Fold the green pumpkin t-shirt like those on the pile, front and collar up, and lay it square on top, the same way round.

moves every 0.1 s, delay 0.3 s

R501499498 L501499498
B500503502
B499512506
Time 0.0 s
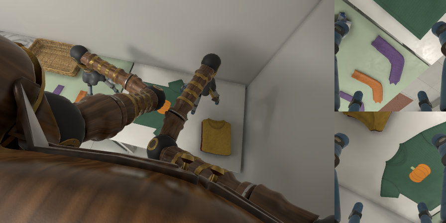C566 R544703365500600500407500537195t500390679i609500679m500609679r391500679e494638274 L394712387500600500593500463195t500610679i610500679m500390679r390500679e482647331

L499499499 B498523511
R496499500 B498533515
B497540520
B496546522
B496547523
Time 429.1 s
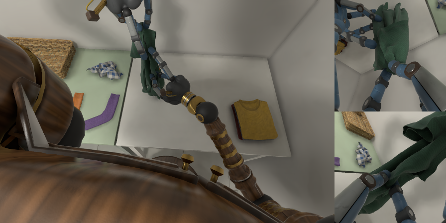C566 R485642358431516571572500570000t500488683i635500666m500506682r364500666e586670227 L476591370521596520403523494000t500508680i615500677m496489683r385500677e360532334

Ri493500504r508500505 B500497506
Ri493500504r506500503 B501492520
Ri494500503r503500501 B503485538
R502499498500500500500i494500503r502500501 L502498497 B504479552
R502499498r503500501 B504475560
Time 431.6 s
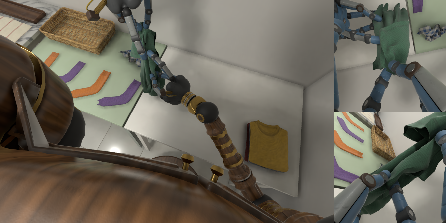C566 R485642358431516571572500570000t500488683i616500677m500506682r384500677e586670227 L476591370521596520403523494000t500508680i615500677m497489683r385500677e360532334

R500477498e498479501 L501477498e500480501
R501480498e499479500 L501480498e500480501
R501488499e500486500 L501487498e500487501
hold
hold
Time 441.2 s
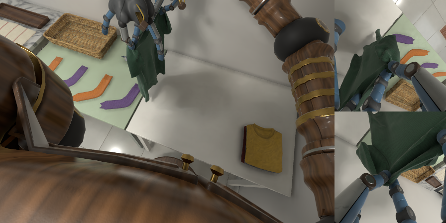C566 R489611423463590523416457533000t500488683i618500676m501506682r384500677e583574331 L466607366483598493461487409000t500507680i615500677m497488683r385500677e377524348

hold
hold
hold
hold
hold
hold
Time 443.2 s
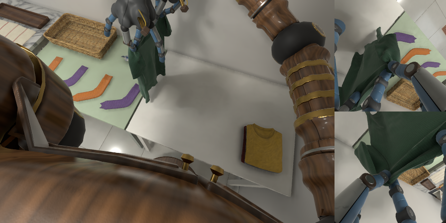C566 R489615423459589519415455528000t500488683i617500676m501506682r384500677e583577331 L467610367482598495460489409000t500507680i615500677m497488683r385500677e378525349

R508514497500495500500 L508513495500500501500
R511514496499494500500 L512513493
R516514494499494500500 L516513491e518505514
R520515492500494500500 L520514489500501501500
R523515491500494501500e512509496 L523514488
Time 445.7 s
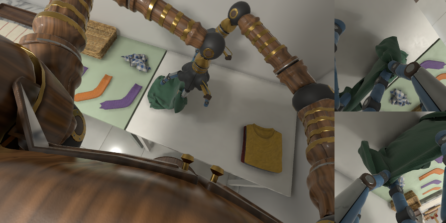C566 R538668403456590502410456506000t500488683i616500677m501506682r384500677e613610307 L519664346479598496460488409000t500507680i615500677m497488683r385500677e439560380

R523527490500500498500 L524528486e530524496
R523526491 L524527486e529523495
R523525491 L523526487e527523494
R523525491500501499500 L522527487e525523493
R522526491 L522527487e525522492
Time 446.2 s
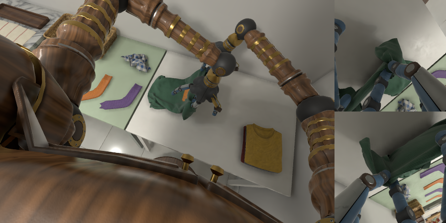C566 R551682397458591500409458505000t500488683i616500677m501506682r384500677e618616300 L532679340479598497460488409000t500507680i615500677m497488683r385500677e456571379

R521526491500500498500 L522527487e524522491
R521526491 L522528487e523523490
R521525492501501498500 L521528488e523523489
R520525492 L520527488499501498500e521521489
R519524492 L520525488
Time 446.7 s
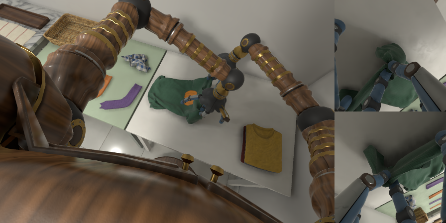C566 R563697393459591499409459506000t500488683i616500677m501506682r384500677e620622293 L545694335479598497460488409000t500507680i615500677m497488683r385500677e470582375

R519521492500500498500 L518522488
R517519493 L517520488
R516516493 L517517489499500498500
R516514494501501498500 L516515489
R515512494 L515513490e515509490
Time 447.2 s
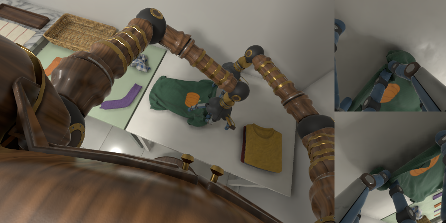C566 R573709388461592499408461506000t500488683i616500677m501506682r384500677e622626288 L555707331480598496460488409000t500507680i615500677m497488683r385500677e482593370

R514512494 L514512490499501498500
R514511495500500498500 L514510491
R513509495 L513509491499500498500
R511507495 L512508491499500498500
R510506495501501498500 L510506491499501498500
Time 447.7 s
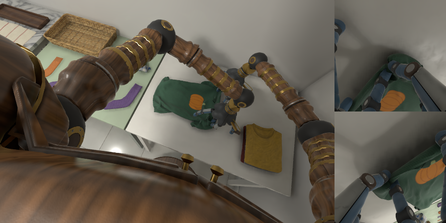C566 R582717385463593500407463506000t500488683i616500677m501506682r384500677e623629284 L564715327481598495460488409000t500507680i615500677m497488683r385500677e490599364

R506503497 L506503493499501498500
hold
hold
hold
hold
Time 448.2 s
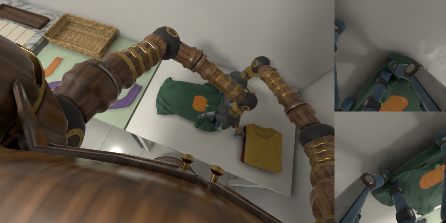C566 R587721383465594500407465506000t500488683i616500677m501506682r384500677e624630282 L570719325484599495460489409000t500507680i615500677m497488683r385500677e494602361

hold
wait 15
R501498499500500500500t500531480i502500499m499462473r498500499e501496504 L501500497t500476484i503500499m503540471r497500499
R504498497t500515489i513500493m499480487r487500493e502496502 L502500497t500490491i514500494m503522484r488500494
R506498497t500497496i523500487m499505495r483500491 L503500496t500509497i518500490m503496496r478500488
R505499497t500490497i527500482m499517498r479500487 L503500495t500517501i521500487m503488497r479500487
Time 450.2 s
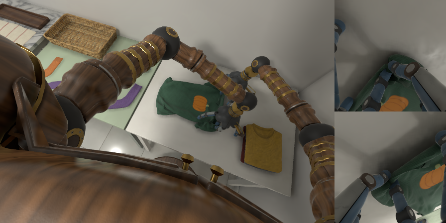C566 R588721383465594500406465506000t500488683i616500677m501506682r384500677e624630282 L570719325484599495460489409000t500507680i615500677m497488683r385500677e494602361

R504499497t500489498i518500487m499522500r484500489 L502499495t500517501i516500489m503487497r484500489
R504499496m500515500r488500490 L502499497t500510501i512500490m501490499r489500491
R504499496t500498500m500504499r493500493 L502499498t500502500m500496500
R504499497m500498499r496500496 L502499498t500499500i503500497
R502499498r497500497 Li505500495
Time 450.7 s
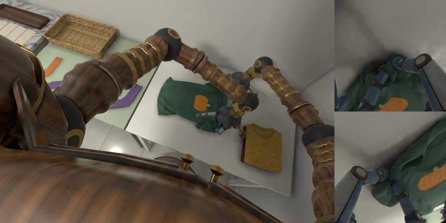C566 R591721382465594500406465506019t500480679i643500660m500519679r361500664e625629281 L572719324484599494459488409023t500522679i640500663m500480679r361500663e495603360

Rr497500497 Li507500494m500501500
R499499499 Li507500493
Rr497500497 Li507500493
Rr497500497 Li506500494
Rr497500497 Li507500493
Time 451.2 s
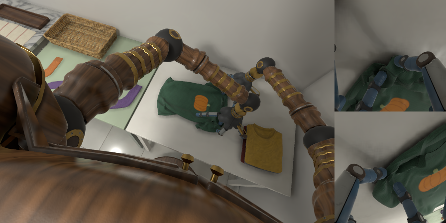C566 R593720381465594500407465506025t500478679i646500658m500522679r360500663e626629279 L573719324484599494459488409029t500524679i640500663m500476679r354500658e496603359

R498499499 L498500500i504500497e502498500
R497499500r495500496 L497500500i504500496
L498499500i504500496
Rr494500495 Li504500496
Rr495500496 Li504500496
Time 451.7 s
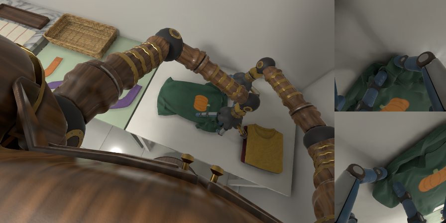C566 R593720381465594500407465506025t500478679i646500658m500522679r363500665e626629279 L573719324484599494459488409028t500524679i644500660m500476679r354500658e496603359

Rr495500496
hold
Li501500499
hold
Rt500496500m500505500r498500498 Lt500502500m500497500
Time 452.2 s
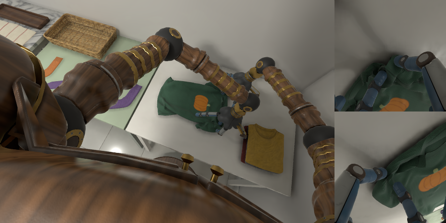C566 R593720381465594500407465506025t500478679i646500658m500522679r355500659e626629279 L573719324484599494459488409028t500524679i647500656m500476679r354500658e496602359

R499497499 L499497500
R500495498m500504500 L498496500t500502500i500500501
R500493498r497500497 L498495500
R500492499 L497493500i499500501
R501491499 L497491500
R501490499 L496490500
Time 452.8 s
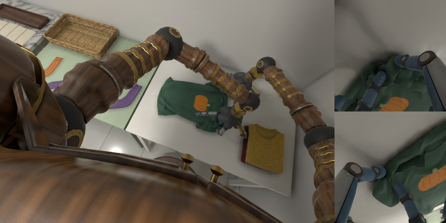C566 R593720381465594500407465506033t500474679i646500658m500526679r356500660e627629279 L573718324484599494459488409033t500526679i647500656m500474679r354500658e496602360

R502488498 L495488500
R502486498 L494485501
R503484498e506492501 L494482501e496489506
R502481498e507491501 L493479502e495487507
R503478497e507491501 L490475503e492486509
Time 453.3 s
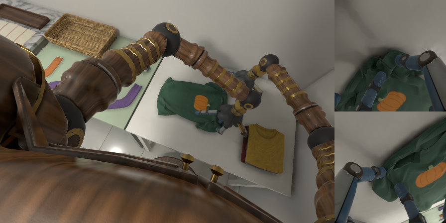C566 R594714380465594500406465506034t500474679i646500658m500527679r356500660e629628278 L571713324484599494459488409033t500527679i646500657m500473679r354500658e494599362

R504477497 L487474504500499500500e488486510
R505477497500501500500 L485477506500498499500e484487511
R504479497499503499500 L482481506500498499500
R504482497498507497500 L478481509501498498500
R505483497498510496500 L474481511501497498500
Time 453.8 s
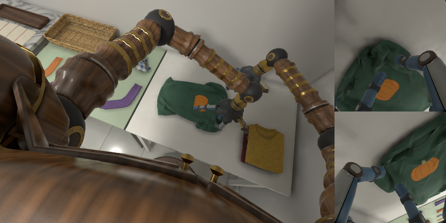C566 R597704379465594500406465506034t500474679i646500658m500527679r356500660e633624276 L566701326485599495460489409033t500527679i646500657m500473679r354500658e489592367

R505483497498511495500 L470482513501497498500e468487513
R506484497498511495500 L467483515501497498500e464485513
R507485497498511496500 L464484517501497498500e459486512
R507486497498511496500 L461485519501497498500e455487510
R506487497498511495500 L458487520501497498500e452486508
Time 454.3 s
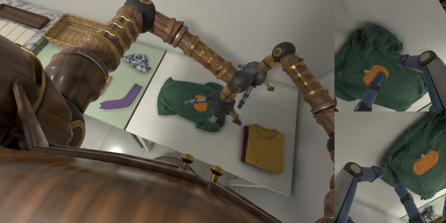C566 R600695378471596502407471520034t500474679i646500658m500527679r356500660e637621273 L555692332489599496464492407033t500527679i646500657m500473679r354500658e473585374

R506488497498510495500 L457488521501497498500e449486506
R507489498498509496500 L456490521501498499500e449488503
R507490498498509496500 L455491522501498499500e448487500
R507492498499509496500 L456492522501498499500e449488497
R507494498499508497500 L457494521501498499500e452486495
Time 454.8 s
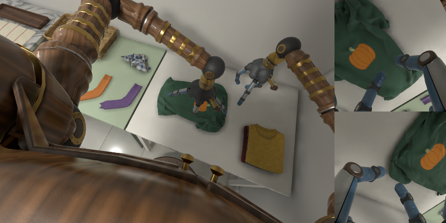C566 R605687377481598504411481542034t500474679i646500658m500527679r356500660e641618271 L532683344495600498469496405033t500527679i646500657m500473679r354500658e448576379

R506495498499508497500 L459495520501498499500e454487493
R506495498499507497500 L461496519501498499500e457488491
R506496498499506497500 L464498518500498499500e460492489
R505497498499505497500 L467498517500498499500e467492489
R503499498499505498500 L471499514501498499500e473493490
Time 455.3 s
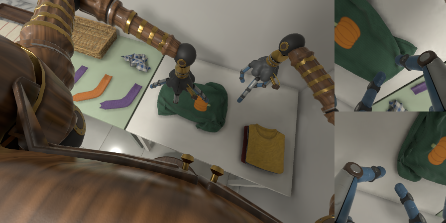C566 R610684376488599505419487557034t500474679i646500658m500527679r356500660e643616271 L510680356498600499472499404033t500527679i646500657m500473679r354500658e420569377

R503498498499504499500 L478499510
L489499504
L497499500
hold
hold
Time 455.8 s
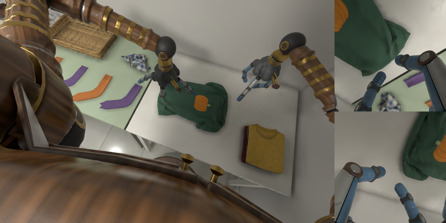C566 R613683376491600504424491564034t500474679i646500658m500527679r356500660e643616271 L495680363500600500475500403033t500527679i646500657m500473679r354500658e401565371

hold
R500499499
L500500498
hold
hold
R497502501500503499500t500501500m500499500r498500498 L505502496t500498500m500501500
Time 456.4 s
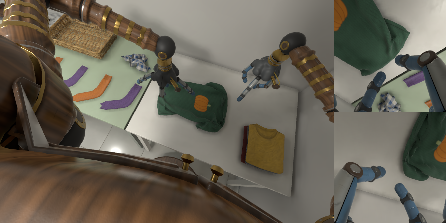C566 R613683376491600504424491564034t500474679i646500658m500527679r356500660e643616271 L495680363500600500475500403033t500527679i646500657m500473679r354500658e401564371

R494504503500506499500 L509504492t500499500i499500501r501500501
R491506505500508500500i499500501r499500499 L512506490500501500500i497500502r502500502
R489506507500510500500i499500500r497500497 L514508488t500499500i500500501r499500500
R487508508500512500500t500501500i499500501m500499500r498500498 L516509486500501500500i499500501m500501500r501500501
R486509509500513499500t500502500i501500499m500498500r496500496 L517510485500502500500i502500499m500502500r499500499e523511507
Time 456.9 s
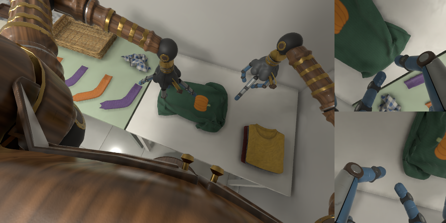C566 R611685377492600504427492568032t500474679i646500658m500526679r357500661e642616272 L497681361500600500475500403031t500525679i646500658m500474679r355500658e403566372

R485510510500514499500t500501500i502500498m500499500r497500497 L519511483i500500501r501500500e525512507
R484510511500515499500i501500499m500499500r497500497 L522512482i501500499r497500497e526517506
R483511511500516500500i503500497m500499500 L523513481500502500500r495500496e528519505
R482511512500517500500r497500497 L524513480i501500499r497500497e529517505
R481512513500517499500r497500497 L524513479501502499500r497500497
